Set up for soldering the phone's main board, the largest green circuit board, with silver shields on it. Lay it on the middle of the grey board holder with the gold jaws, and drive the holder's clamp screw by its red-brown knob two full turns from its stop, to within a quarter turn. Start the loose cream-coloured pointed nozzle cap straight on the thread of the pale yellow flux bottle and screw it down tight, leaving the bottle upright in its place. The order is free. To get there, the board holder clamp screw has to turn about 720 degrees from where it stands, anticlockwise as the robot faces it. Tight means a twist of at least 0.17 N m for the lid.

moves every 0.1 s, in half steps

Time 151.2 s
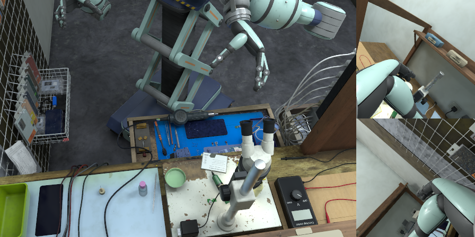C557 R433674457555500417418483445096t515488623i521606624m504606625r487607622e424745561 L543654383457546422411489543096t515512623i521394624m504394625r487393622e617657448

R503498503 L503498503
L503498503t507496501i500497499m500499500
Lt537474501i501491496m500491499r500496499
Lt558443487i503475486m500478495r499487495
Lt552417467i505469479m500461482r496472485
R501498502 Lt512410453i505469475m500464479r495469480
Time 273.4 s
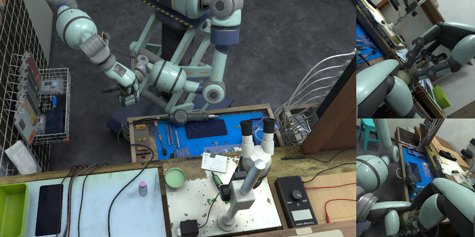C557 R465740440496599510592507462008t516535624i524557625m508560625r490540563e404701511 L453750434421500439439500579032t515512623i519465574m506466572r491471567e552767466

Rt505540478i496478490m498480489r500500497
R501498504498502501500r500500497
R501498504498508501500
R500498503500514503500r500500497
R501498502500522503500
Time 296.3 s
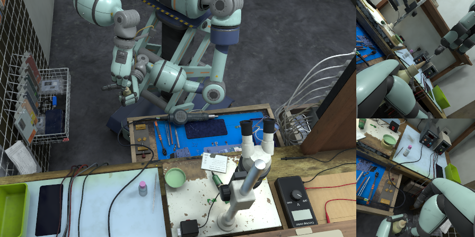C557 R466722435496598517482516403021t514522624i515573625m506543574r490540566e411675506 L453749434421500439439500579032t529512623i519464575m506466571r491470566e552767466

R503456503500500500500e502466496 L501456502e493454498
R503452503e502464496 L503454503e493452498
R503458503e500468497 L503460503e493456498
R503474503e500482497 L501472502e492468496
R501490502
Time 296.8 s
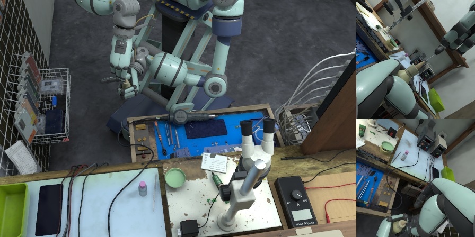C557 R466713435496598517483516403021t514522624i515573625m506543574r490540566e411665506 L453739434421500439439500579032t529512623i519464575m506466571r491470566e552756466

hold
R501498502
hold
hold
R481490502 L526494500500494500500e508510519
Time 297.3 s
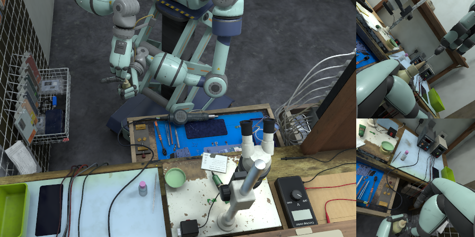C557 R466713435496598517483516403021t514522624i515573625m506543574r490540566e411665506 L453739434421500439439500579032t529512623i519464575m506466571r491470566e553756466

R458482503497498500500 L553490495500488500500e524514527
R444478507490490498500 L578488488500482500500e541508518
R442480514485482497500 L590484478498478501500e549508522
R449486516481478495500 L595486464498478501500e551502515
R460492520479476494500 L593490452500480500500e551500512
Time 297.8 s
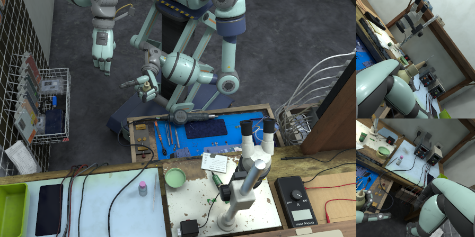C557 R452708437497600505496505400021t514522624i515573625m506543574r490540566e399666517 L475736426432500426426500568032t529512623i519464575m506466571r491470566e565759473

R464494522478476495500 L588490441500482500500e548496508
R464494522477476493500 L585492433502482499500e545488495
R464494522477476493500 L581492429502484499500e541478477
R464494522477476493500 L580492427502484499500e541474471
R464496522478474495500 L580494427500484500500e533484486
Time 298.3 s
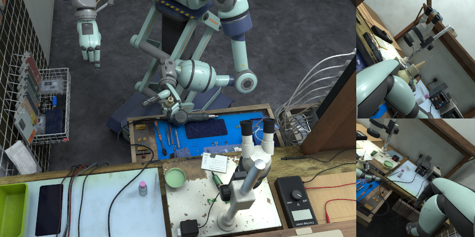C557 R442707441503599483518483403021t514522624i515573625m506543574r490540566e386674535 L497734407444502417417500556032t529512623i519464575m506466571r491470566e581754471

R464494519478476495500 L581494429500484500500e527490498
R468496518479478494500 L581494431502484499500e523490497
R474494516483482495500 L582492433502484499500e514498507
R486498511490490498500 L585498436502482499500e498514530
L591502441502480499500e488522539
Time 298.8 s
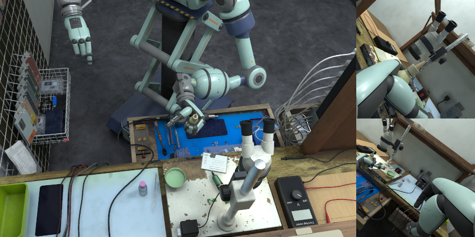C557 R435706444510595470532469411021t514522624i515573625m506543574r490540566e380681549 L519734388457503410410500543032t529512623i519464575m506466571r491470566e589753475

L595506448503480500500e485520535
R503498500 L595508456503480500500e487514526
L596508460500478500500e484512518
L599510463500478500500e483512514
L599512463500478500500e487508503
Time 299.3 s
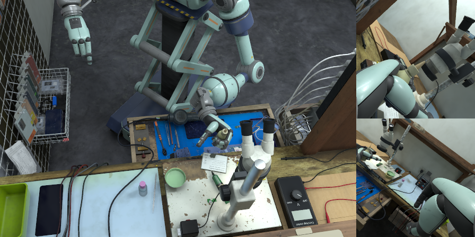C557 R435706444510595470532469410021t514522624i515573625m506543574r490540566e380681549 L545736376474504404404500526032t529512623i519464575m506466571r491470566e590756485

L599512463502478499500e477510501
L599510463503478500500
L596510463501478502500e472508484
L584508454500480500500e464506472
L569510446500484500500
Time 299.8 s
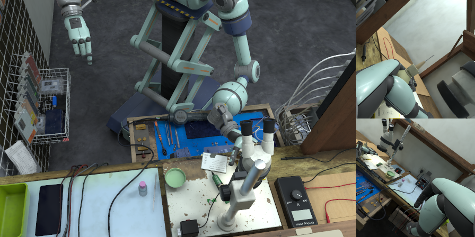C557 R435706444510595470532469410021t514522624i515573625m506543574r490540566e380681549 L569739363492505400400500508032t529512623i519464575m506466571r491470566e587757485

L550508438501490502500
L534506434501494502500
L521506431
L513506430e451488434
L506506438e448488439
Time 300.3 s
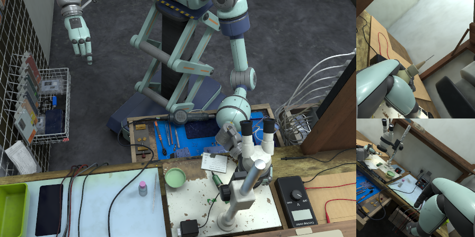C557 R435706444510595470532469410021t514522624i515573625m506543574r490540566e380681549 L577741344496505400400500504032t529512623i519464575m506466571r491470566e581755472

L504506448
L503502459
L505502468
L504504473
L504504476
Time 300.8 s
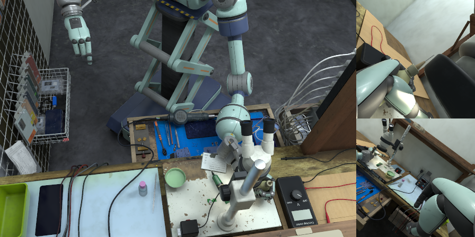C557 R435706444510595470532469410021t514522624i515573625m506543574r490540566e380681549 L577743334496505400400500504032t529512623i519464575m506466571r491470566e576751463

L501500486
hold
hold
hold
L503498503
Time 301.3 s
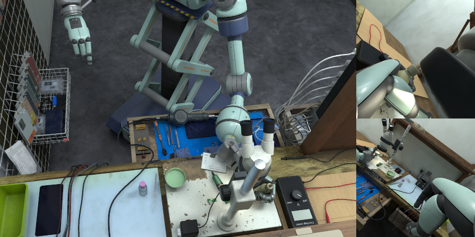C557 R435706444510595470532469410021t514522624i515573625m506543574r490540566e380681549 L577743332496505400400500504032t529512623i519464575m506466571r491470566e575750461

hold
hold
L503498503
hold
hold
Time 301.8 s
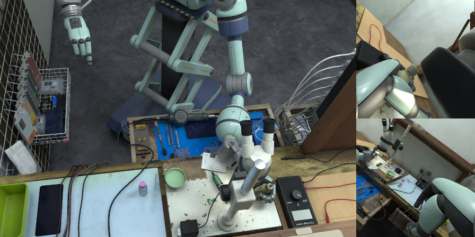C557 R435706444510595470532469410021t514522624i515573625m506543574r490540566e380681549 L577743332496505400400500504032t529512623i519464575m506466571r491470566e575750461

hold
L503502503
L503504503
L501504504
L500504503
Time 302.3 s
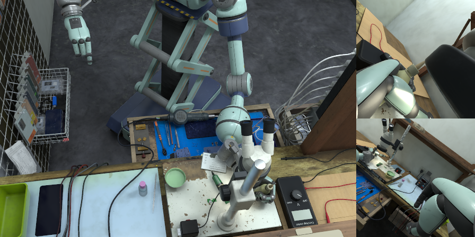C557 R435706444510595470532469410021t514522624i515573625m506543574r490540566e380681549 L578744333496505400400500504032t529512623i519464575m506466571r491470566e575751461

L499502506
hold
hold
L500500503
hold
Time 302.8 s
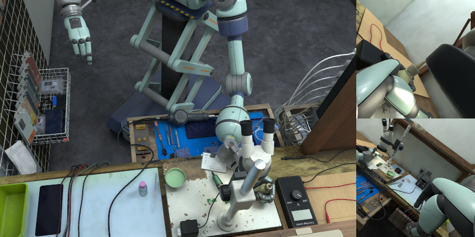C557 R435706444510595470532469410021t514522624i515573625m506543574r490540566e380681549 L577744333496505400400500504032t529512623i519464575m506466571r491470566e575751461

hold
Lt494501500i500501505m500501507r500500507
Lm500498510r500498510
Li501500506m500497511r500497511
Li500501505m500499509r500498509
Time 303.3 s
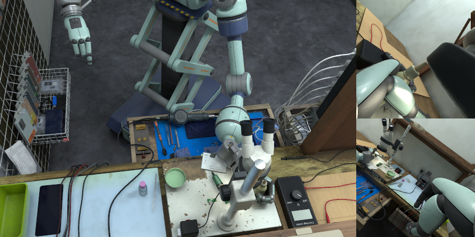C557 R435706444510595470532469410021t514522624i515573625m506543574r490540566e380681549 L577745333496505400400500504033t523513623i520465581m506465581r491468577e575751462

Li500502503m500501505r500501505
Li500503503m499503503
L503498503i500503503
Li500502504m500501500
Li500501504m500500499r500500499
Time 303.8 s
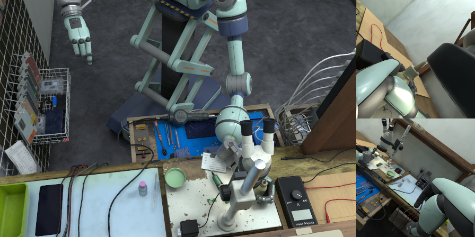C557 R435706444510595470532469410021t514522624i515573625m506543574r490540566e380681549 L577745333496505400400500504030t523513623i520469587m506467585r491470581e575751462

Li500501504
hold
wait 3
Li500498506m500496509r500496510
Li501492511m500494512r499494511
Li501491511m500493512r499494511
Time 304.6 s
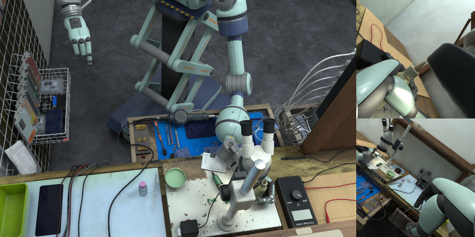C557 R435706444510595470532469410021t514522624i515573625m506543574r490540566e380681549 L577745333496505400400500504032t523513623i520467596m506464592r491467588e575751462

Li501490510m499492511r498492511
Li500489510m499491511r499491510
Li500488509m500490510r500490510
Li500487509m500489510r500489509
Li500487507m500488509r500489509
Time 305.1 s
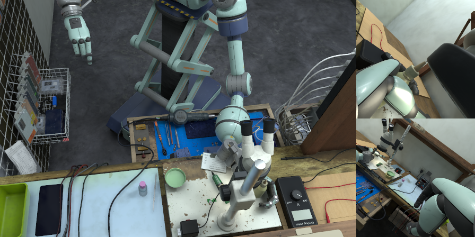C557 R435706444510595470532469410021t514522624i515573625m506543574r490540566e380681549 L577745333496505400400500504048t523513623i520449611m505450608r489453603e575751462

Li500486506m500487508r500488508
Li500485505m500486507r500487507
Li500488504m499485506r500486506
Li500492503m499485505r499486505
L501498504i500495503m499484504r499485504
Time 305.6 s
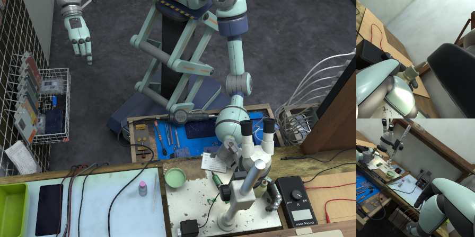C557 R435706444510595470532469410021t514522624i515573625m506543574r490540566e380681549 L577745333496505400400500504069t523513623i520430619m504429620r489433614e575751462

L502496509i500496502m500484503r499485503
L501496514i500496502m500483502r500485502
L500494526i500496502m500483501r500488502
L499492534i500496502m500487501r500491502
L500492526i500496502m500490501r500494502
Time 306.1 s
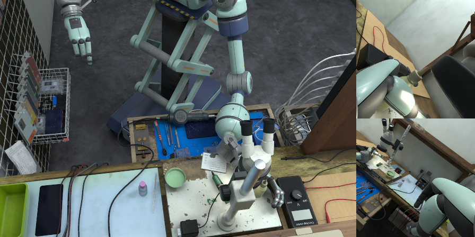C557 R435706444510595470532469410021t514522624i515573625m506543574r490540566e380681549 L577744337496505400400500504085t523513623i520423623m504403624r488412619e576753465

Li500496502m500493501r500495502
Li500496502m500494501r500495501
Li500495501m500495501r500494501
Li500495501r500494501
Li500495501r500495501
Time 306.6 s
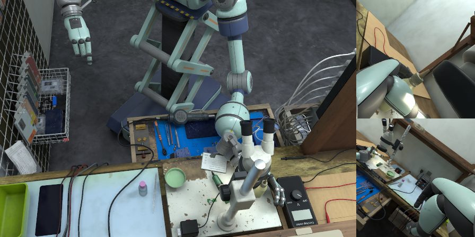C557 R435706444510595470532469410021t514522624i515573625m506543574r490540566e380681549 L577743338496505400400500504093t523513623i520416625m504394625r488403621e576753466

L501496514i500495501r500495501
L500492538i500495501r500495500e504508515
L496488565i500495500r499494500e511516535
L494484585i500494500r499495500e511520551
L493484596i500494500e508522561
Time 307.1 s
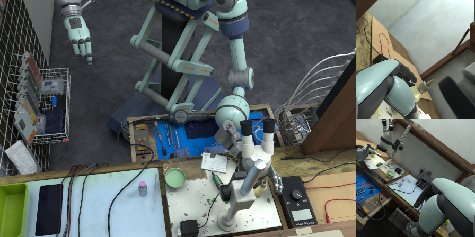C557 R435706444510595471532469410021t514522624i515573625m506543574r490540566e380681549 L576741350496505400400500504096t523513623i521408627m504393625r487395622e580757476

L492484597i500495500e508520563
L491486587i500494499e505514553
L494488565i500493498
L497492541499500498500i500493498
L500496518i500495499
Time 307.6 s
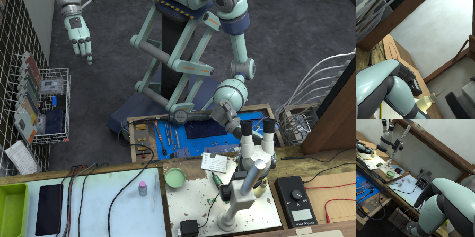C557 R435706444510595470532469410021t514522624i515573625m506543574r490540566e380681549 L574738370496505400400500504096t523513623i521397625m504393625r487393622e584760491

hold
Li500499500
hold
hold
hold
Li499500500m500507500r500501500
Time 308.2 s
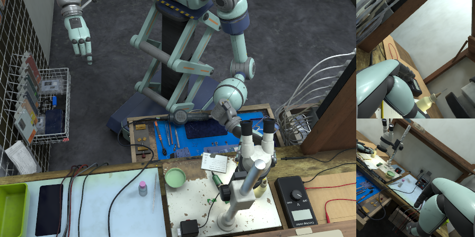C557 R435706444510595470532469410021t514522624i515573625m506543574r490540566e380681549 L574738370496505400400500504096t523513623i521394624m504393625r487393622e584760492

Lt497500500i497500500m500533494r500520501
Lt495500500i496500500m501556473r501552487
Lt493499500i495500500m502552456r503563457
Lm502530460r503544447
Lm501509477r502516459
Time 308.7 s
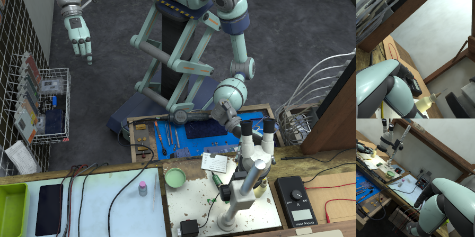C557 R435706444510595470532469410021t514522624i515573625m506543574r490540566e380681549 L574738370496505400400500504073t516512623i515395624m506455586r490459585e584760492

Lm500502492r501502485
Lm500501494r500500494
Lm500500496
Lt500498501i500503501
L498488507501504494500t500491502i500509502
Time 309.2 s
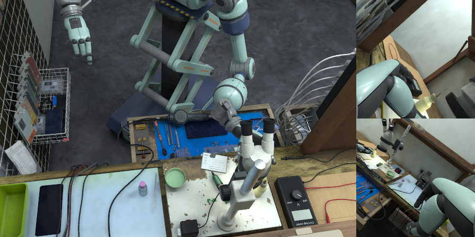C557 R435706444510595470532469410021t514522624i515573625m506543574r490540566e380681549 L574738370496505400400500504071t515512623i515395624m506456575r490460566e584760492

L491470515501508486500t500488501i500512501
L485456520502514477500t500487500i500513499
L482450522501516473500t500490497i500511493e541482493
L482448522502518470500t500491491i500511488e546478490
L482446522502518470500t500493491i500505492e547474488
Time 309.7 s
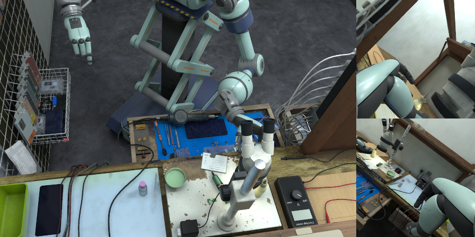C557 R435706444510595470532469410021t514522624i515573625m506543574r490540566e380681549 L569728375485509402403520516043t515494622i515415619m506456575r490460566e594756494

L483446524502518470500t499497494i500504492e545472486
L481446524501518473500t499497494i500502495e546470483
L482452522503516475500t500495498i500503500e540470480
L487458519502514477500t501487496i501510499m500500497r500500498e533472478
L492472512501510486500t500498497i500501500m501500500r500500499e519482479
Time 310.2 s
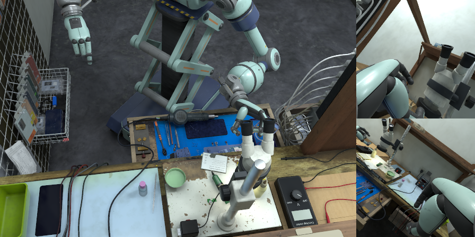C557 R435706444510595470532469410021t514522624i515573625m506543574r490540566e380681549 L564716380473516405415542531032t515485613i515422613m506456574r490460566e607748494

Lt500495499i501506497m500500499r500500499e502494480
L501496504499500498500t501491499i502509496m500500497r500500497
L503500503t500502500i500498500m500500501r500500501
Lt500506498i499492501
hold
